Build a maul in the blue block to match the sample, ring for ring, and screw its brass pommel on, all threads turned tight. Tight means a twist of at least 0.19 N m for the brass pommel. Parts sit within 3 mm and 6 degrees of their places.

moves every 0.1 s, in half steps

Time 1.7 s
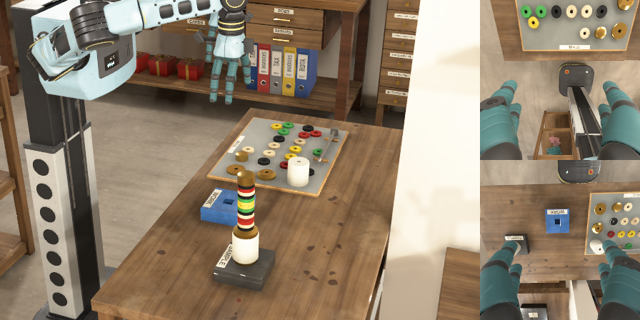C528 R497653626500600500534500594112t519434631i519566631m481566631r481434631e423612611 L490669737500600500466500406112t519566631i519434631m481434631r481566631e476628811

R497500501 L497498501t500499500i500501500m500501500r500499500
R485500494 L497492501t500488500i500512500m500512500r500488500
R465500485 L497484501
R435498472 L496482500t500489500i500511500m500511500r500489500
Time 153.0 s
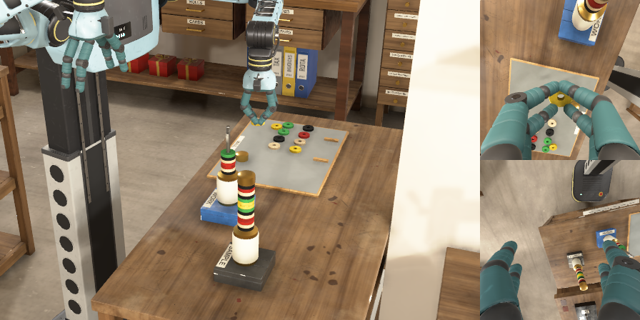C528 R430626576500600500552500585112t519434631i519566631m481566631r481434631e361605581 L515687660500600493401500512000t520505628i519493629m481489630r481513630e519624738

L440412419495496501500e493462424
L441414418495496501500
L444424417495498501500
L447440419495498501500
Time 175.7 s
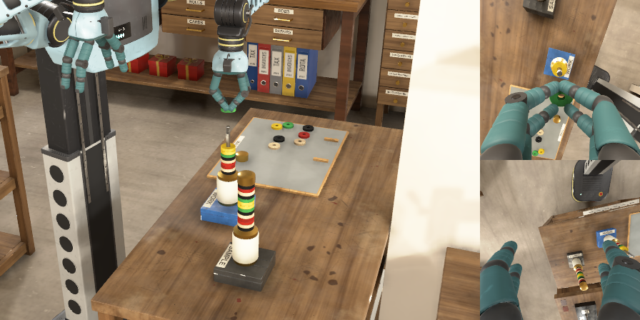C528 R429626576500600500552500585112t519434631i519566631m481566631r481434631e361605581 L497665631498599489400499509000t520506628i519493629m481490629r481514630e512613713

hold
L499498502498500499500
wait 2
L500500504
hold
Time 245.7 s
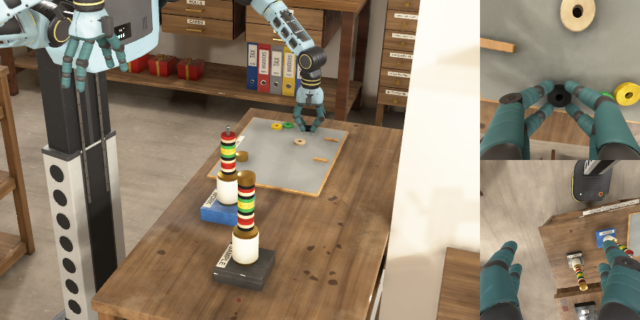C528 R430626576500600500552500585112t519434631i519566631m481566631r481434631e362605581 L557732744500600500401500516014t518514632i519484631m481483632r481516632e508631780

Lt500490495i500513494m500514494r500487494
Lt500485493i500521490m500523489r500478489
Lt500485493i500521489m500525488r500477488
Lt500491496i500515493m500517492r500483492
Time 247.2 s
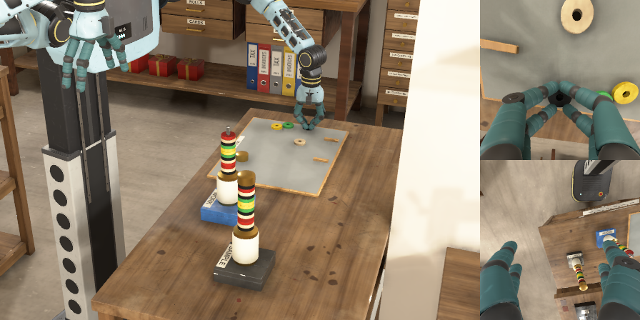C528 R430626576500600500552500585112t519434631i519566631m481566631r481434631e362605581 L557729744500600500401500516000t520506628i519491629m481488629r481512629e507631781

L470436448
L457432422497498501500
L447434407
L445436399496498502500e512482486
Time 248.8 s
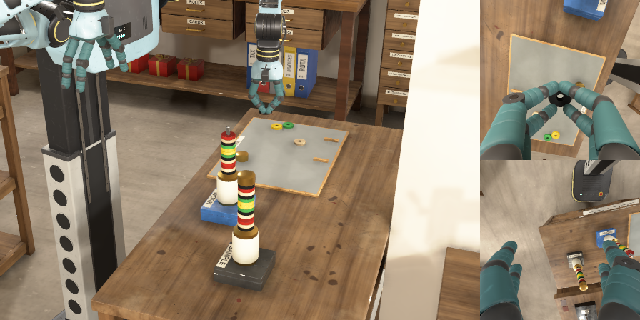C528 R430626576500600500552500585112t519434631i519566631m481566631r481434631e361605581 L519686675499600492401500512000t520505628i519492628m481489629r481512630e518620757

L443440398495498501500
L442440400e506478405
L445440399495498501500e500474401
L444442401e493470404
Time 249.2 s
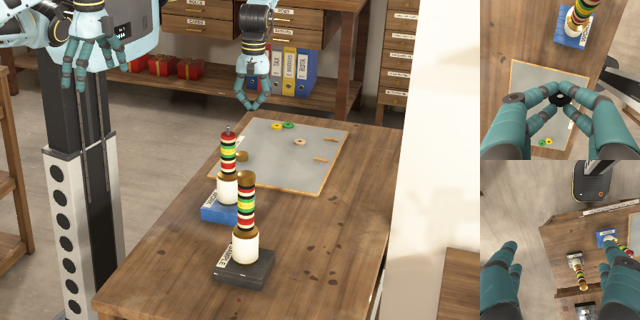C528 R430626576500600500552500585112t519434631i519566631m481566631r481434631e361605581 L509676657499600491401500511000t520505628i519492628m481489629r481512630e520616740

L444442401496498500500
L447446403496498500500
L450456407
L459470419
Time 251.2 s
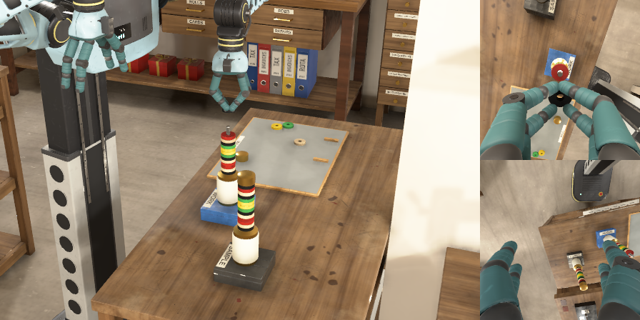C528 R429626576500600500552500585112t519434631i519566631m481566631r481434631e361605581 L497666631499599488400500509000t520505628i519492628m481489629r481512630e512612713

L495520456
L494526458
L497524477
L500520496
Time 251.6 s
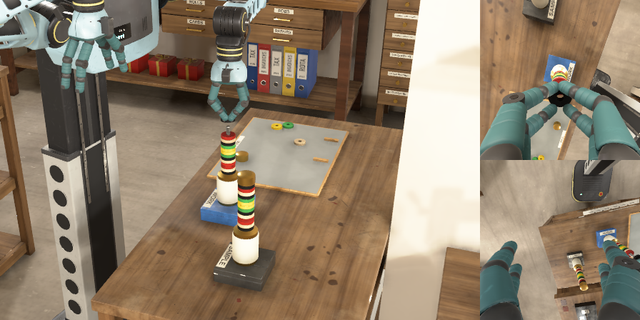C528 R429626576500600500552500585112t519434631i519566631m481566631r481434631e361605581 L496670624499599488400500509000t520505628i519492628m481489629r481512630e509614707

L500516504
L499516506e499504497
L499518506e499504497
L499520506e500504500
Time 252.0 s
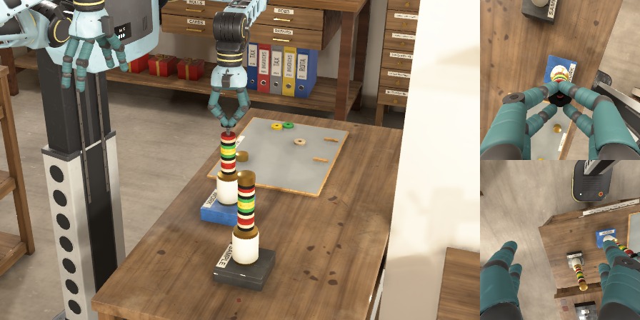C528 R430626576500600500552500586112t519434631i519566631m481566631r481434631e361605581 L496673625499599488400500509000t520505628i519492628m481489629r481512630e509615707

L499520506
L499518506
L499518506502500501500
L500514504507500500500
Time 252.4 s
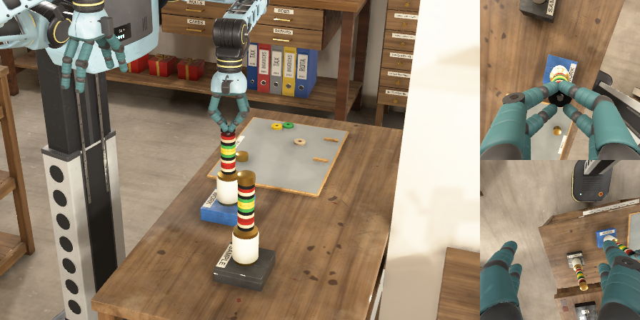C528 R429626576500600500552500585112t519434631i519566631m481566631r481434631e361605581 L496677625499599488400500510000t520505628i519492628m481489629r481512630e510616707

L499508502510500499500
L498502499510500499500
hold
hold
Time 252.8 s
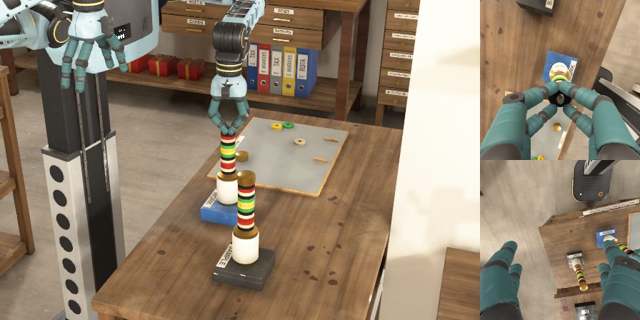C528 R429626576500600500552500585112t519434631i519566631m481566631r481434631e361605581 L496678625499600493400500510000t520505627i519492628m481489629r481512630e508617704

hold
hold
hold
L498500503498502499500t499492497i500516492m500519491
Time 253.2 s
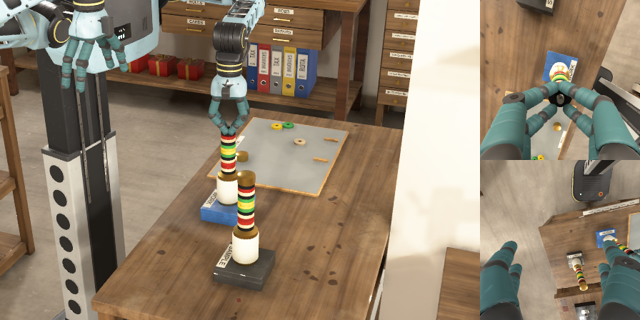C528 R430626576500600500552500585112t519434631i519566631m481566631r481434631e362605581 L496678625499600494400500509000t520505627i519492628m481489629r481512630e508617704

L498500503500504500500t499496498i500511494m500515493r500484492
L498498503500506500500t499508502i500498500m500501499r500497498
L498498503500506500500t499518503i500486502m500489501r500511501
L500498504498506499500t499521503i500482503m500485502r500514501
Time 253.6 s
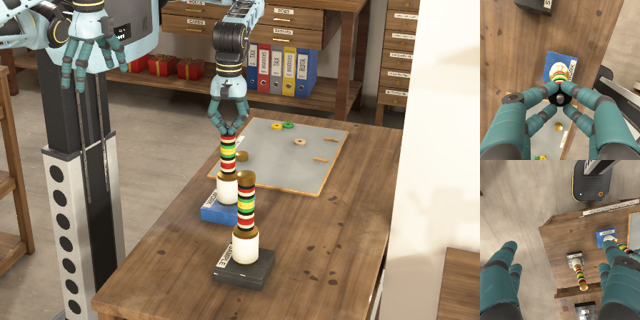C528 R429626576500600500552500585112t519434631i519566631m481566631r481434631e361605581 L496678625499600494401500512002t520508628i519491628m481488629r481512629e508617704

L500494504498506499500t499515502i500483503m500485502r500515502
L500476504t499506501i500491501m500492501r500508501
L499460513i500497500r500503500
L503458548
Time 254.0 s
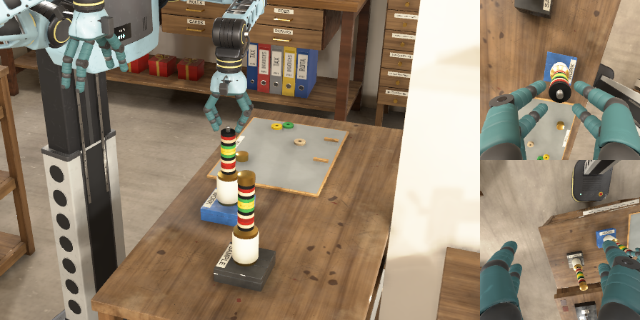C528 R430626576500600500552500585112t519434631i519566631m481566631r481434631e361605581 L496674625499600493401500515037t518526631i519473631m481474631r481526631e508615705

L506470589e539482576
L510492619502500501500e546488600
L511514629e541496609
L512540624
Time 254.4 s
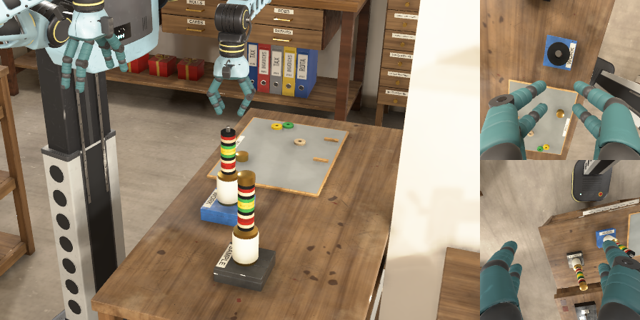C528 R429626576500600500552499586112t519434631i519566631m481566631r481434631e361605581 L498671639500600493401501515036t518526631i519474631m481474631r481526631e516613721

L510560614504500500500
L507578603506500501500
L509588597506502501500
L510592596506502501500
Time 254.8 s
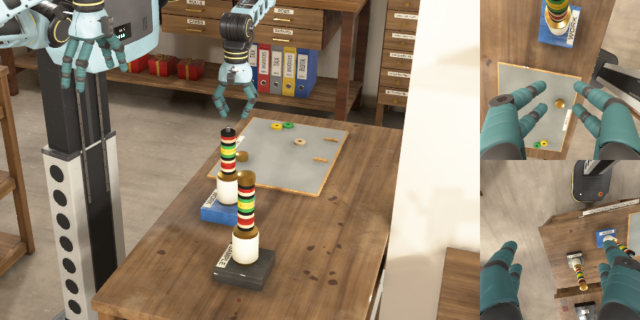C528 R429626576500600500552500585112t519434631i519566631m481566631r481434631e361605581 L500682659500600494401501515036t518526631i519474631m481474631r481526631e520618737

L510592596e500530572
L509592597505500499500
L508592595
L509592593505500499500
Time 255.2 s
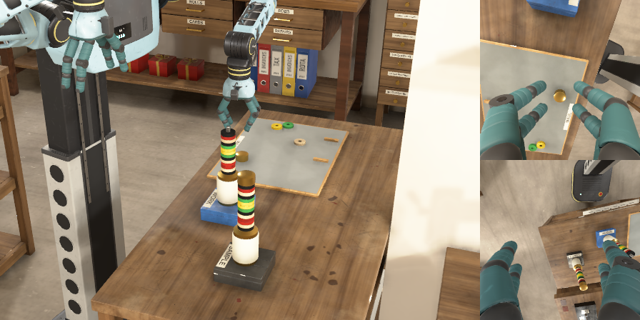C528 R430626576500600500552500585112t519434631i519566631m481566631r481434631e361605581 L503701677500600497401500516036t518526631i519474631m481474631r481526631e519623750

L508592590
L508592578504500500500
L504588565
L503578543e493524512
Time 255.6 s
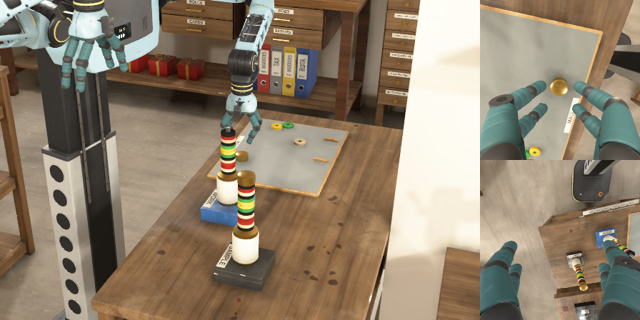C528 R430626576500600500552500585112t519434631i519566631m481566631r481434631e361605581 L504717691499600500401499516036t518526631i519474631m481474631r481526631e517630759

L501562526501500498500
L500538512
hold
hold
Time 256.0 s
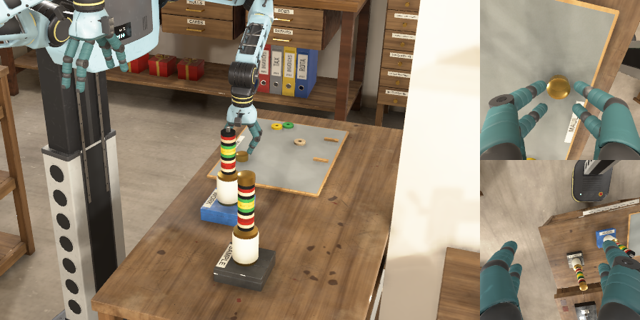C528 R430626576500600500552500585112t519434631i519566631m481566631r481434631e361605581 L505726695500600500401500516036t518526631i519474631m481474631r481526631e517632759

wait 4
L500498500
hold
hold
hold
L499500497
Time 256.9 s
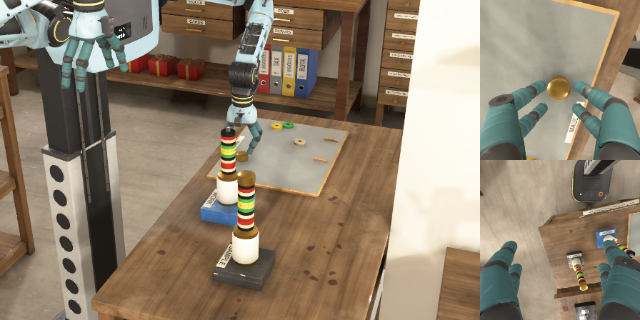C528 R430626576500600500552500585112t519434631i519566631m481566631r481434631e361605581 L505726694500600500401500516036t518526631i519474631m481474631r481526631e517632759

L500500493
L500500493
hold
hold
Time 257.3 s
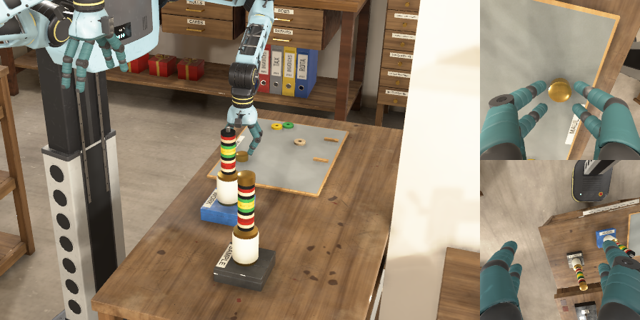C528 R430626576500600500552500585112t519434631i519566631m481566631r481434631e361605581 L505726693500600500401500516036t518526631i519474631m481474631r481526631e517633758

hold
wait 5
L498508503
L498516503
L498524503
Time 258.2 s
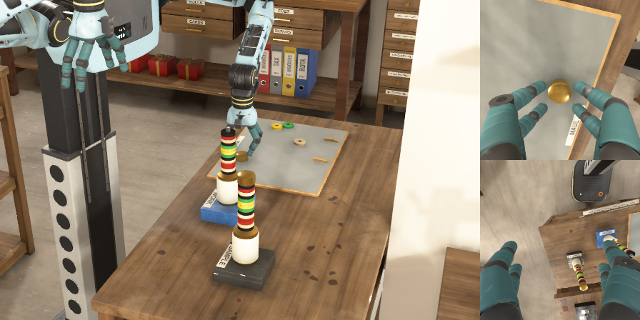C528 R430626576500600500552500585112t519434631i519566631m481566631r481434631e361605581 L505727693500600500401500516036t518526631i519474631m481474631r481526631e517633758

L499524502
L499522502
L499516502
L499510502
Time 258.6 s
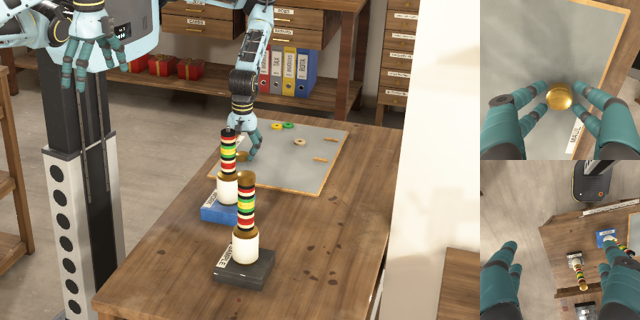C528 R430626576500600500552500585112t519434631i519566631m481566631r481434631e361605581 L505731693500600500401500516036t518526631i519474631m481474631r481526631e517635756

L499506502
hold
hold
hold
Lt500494500i500505500m500505500r500496500
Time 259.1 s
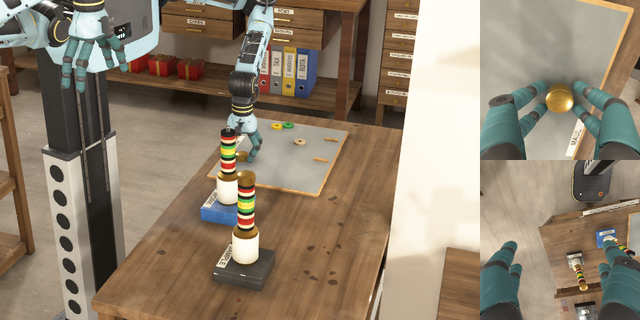C528 R430626576500600500552500585112t519434631i519566631m481566631r481434631e361605581 L505732693500600500401500516036t518526631i519474631m481474631r481526631e517636756

hold
Lt500494499m500505500r500496500
Lt500494499i500504500m500505500r500496500
Lt500495500i500504500m500505500r500496500
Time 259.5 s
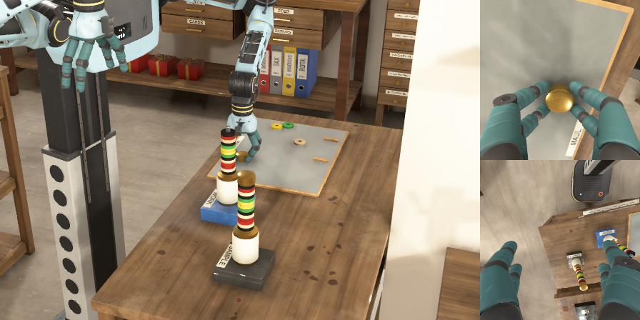C528 R430626576500600500552500585112t519434631i519566631m481566631r481434631e361605581 L505732693500600500401500516024t518519631i519479631m481479631r481522631e517636756

Lt500496500i500504500m500505500r500496500
Lt500498500i500504500m500505500r500496500
Lt500501500i500504500m500499500r500496500
Li500502500m500499500r500496500
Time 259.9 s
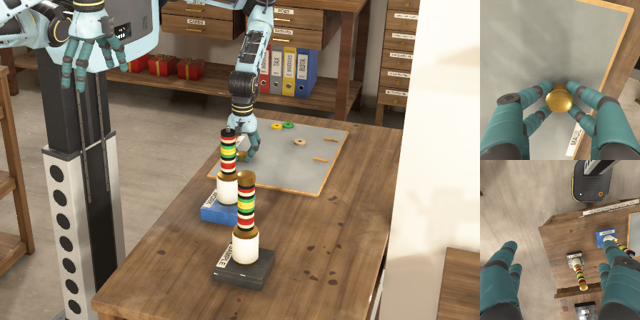C528 R430626576500600500552500585112t519434631i519566631m481566631r481434631e361605581 L505732693500600500401500516018t518516631i519482631m481483631r481518631e517636756

Lt501500500i500501500m500501500r500501500
Lt500491497i500512495m500514495r500489496
Lt500484493i500523489m500525489r500478490
Lt500480490i500530483m500531483r500470484
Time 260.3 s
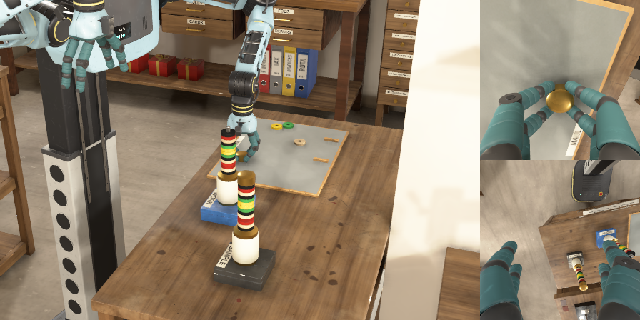C528 R430626576500600500552500585112t519434631i519566631m481566631r481434631e361605581 L505732693500600500401500516012t519514630i519486630m481486630r481515630e517636756

Lt500482491i500528485m500528485
hold
Lt499484493i500526486m500526485
L499494502
L498476499
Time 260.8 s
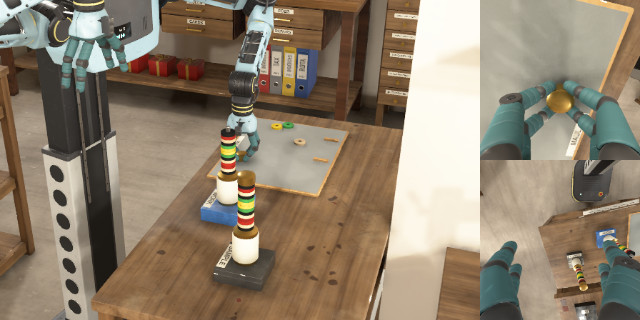C528 R430626576500600500552500585112t519434631i519566631m481566631r481434631e361605581 L505732693500600500401500516009t520512629i519487629m481488630r481515630e517636756

L498452492
L495426472
L494408450500498500500e513462473
L490398430
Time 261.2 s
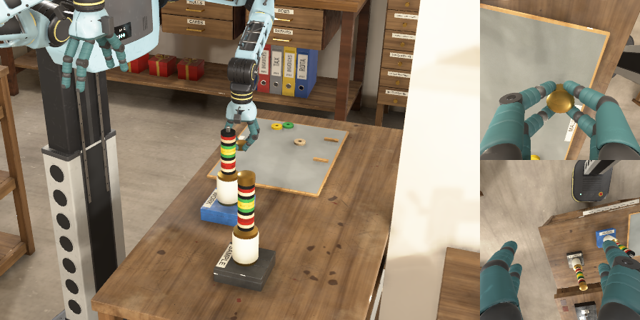C528 R430626576500600500552500585112t519434631i519566631m481566631r481434631e361605581 L504721689500600500401500516009t520512629i519487629m481488630r481515630e518632756

L488398417500496500500
L487400410
L488402408500496500500
L487402410r500471484e504462421
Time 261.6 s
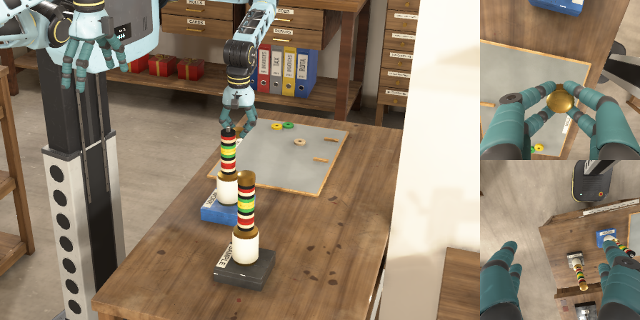C528 R430626576500600500552500585112t519434631i519566631m481566631r481434631e362605581 L502701671500600500401500513009t520512629i519487629m481488630r481515630e520626744

L487400410500496500500e499460421
L486400411e496460419
Re500498500 L486400411499496502500e489462420
L486402411e482462418
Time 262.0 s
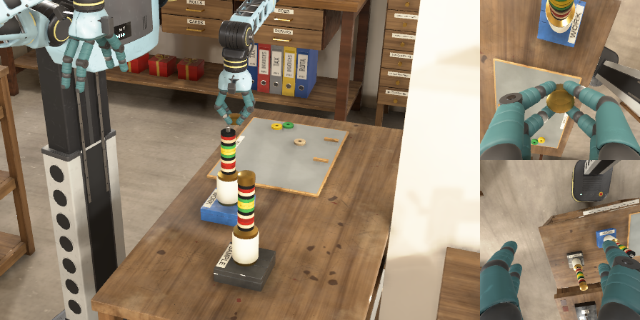C528 R429626576500600500552500586112t519434631i519566631m481566631r481434631e361605581 L500684655500600500401500511009t520512629i519487629m481488630r481515630e518618730

L489406411500496500500
L489418411
L488434412498498499500
L489458427
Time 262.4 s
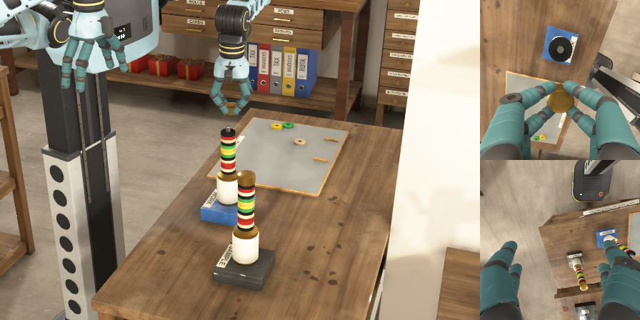C528 R430626576500600500552500585112t519434631i519566631m481566631r481434631e361605581 L498671640500600501400500510009t520512629i519487629m481488630r481515630e513613715

L492476445
L497490466
L498496483
L499498495
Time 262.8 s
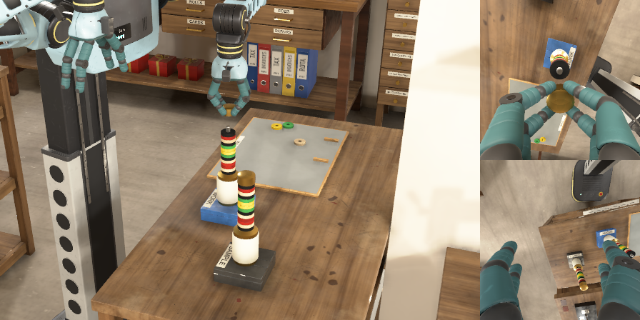C528 R429626576500600500552500585112t519434631i519566631m481566631r481434631e361605581 L497668632500600500400500510009t520512629i519487629m481488630r481515630e509612707

hold
hold
hold
L497502489
L498504476i501526486m501526485r501471483
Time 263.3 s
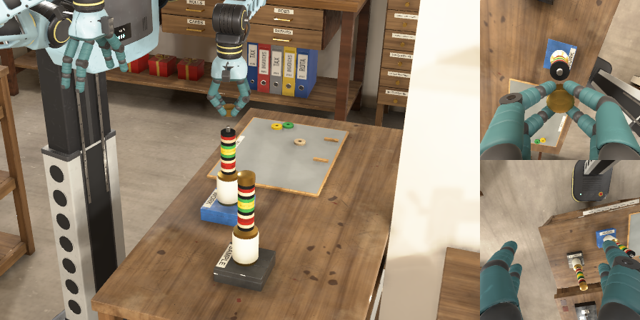C528 R429626576500600500552500585112t519434631i519566631m481566631r481434631e361605581 L497668631500600500400500510009t520512629i519487629m481488630r481515630e509613707

L497506468
L496504470
L498502480t498485493i501526486m501526485r501472484
L499502490i501526486m501526485r501472484
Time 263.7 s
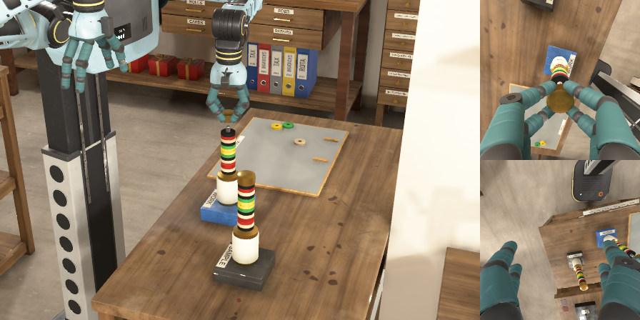C528 R429626576500600500552500585112t519434631i519566631m481566631r481434631e361605581 L496669625500600500400500510009t519512629i519487629m481488630r481515630e505614701

L499504497i501526486m501526485r501472483
L499508502t499485493i501526486m501526485r501472483
L498510503i501526486m501526485r501472483
L498512503i501526486m501527485r501472484
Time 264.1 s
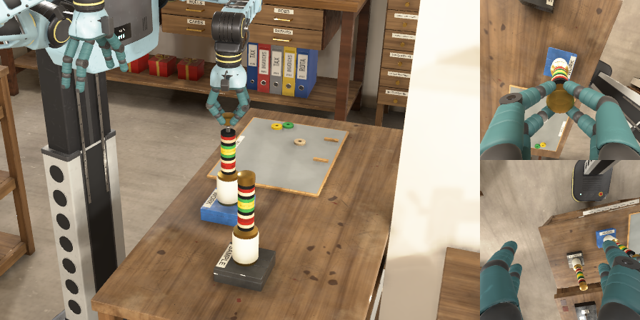C528 R430626576500600500552500586112t519434631i519566631m481566631r481434631e361605581 L496671624500600500400500510009t519512629i519487629m481487630r481514630e505615700

L498510503i501526486m501527485r501472484
L500510504i501526486m501527485r501472484
L500508504i501526486m501526485r501472484
L500508504i501526486m501526485r501472483
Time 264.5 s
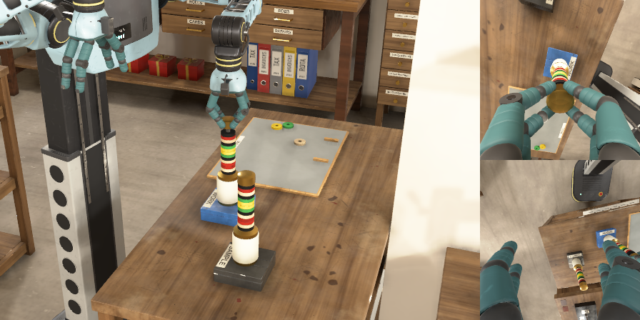C528 R429626576500600500552500585112t519434631i519566631m481566631r481434631e361605581 L496673624500600500400500510009t519512629i519487629m481487630r481514630e505616701

L500508504i501526486m501527485r501472483e497498494
L498508503i501526486m501527485r501472483
Li501526486m501527485r501472483
Li502526486m501526485r501472484
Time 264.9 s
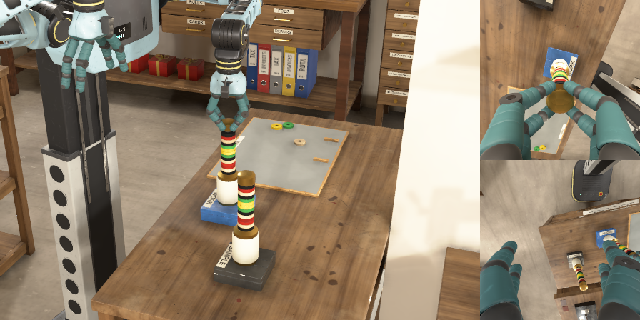C528 R429626576500600500552500585112t519434631i519566631m481566631r481434631e361605581 L496675624500600500400500510009t519512629i519487630m481487630r481514630e505615700

Li502526486m502527485r501472484
Li502526486m502527485r502472484
Li502526486m502527485r502472484
L498500503500502500500t499486494i502524488m502525486r502473485
L498500503500516500500t499488495i502522489m502523488r502475487
L498500503499536502500t499489496i502520490m502521489r502477488
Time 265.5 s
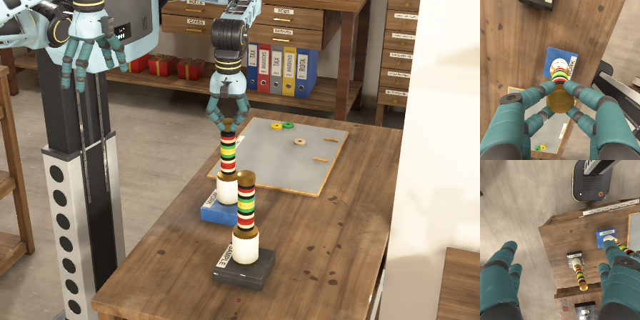C528 R429626576500600500552500585112t519434631i519566631m481566631r481434631e361605581 L496675624500600500401500510009t519512629i519487630m481487630r481514630e505615700

L501500503499572502500t498490496i502519491m502520490r502478489
L501500503497602501500i502518491m502519490r502479489
L499500502498620499500t499490496i502518492m502519491r502479490e498504499
L498500503498628499500t499491496i502517492m502518491r502480490
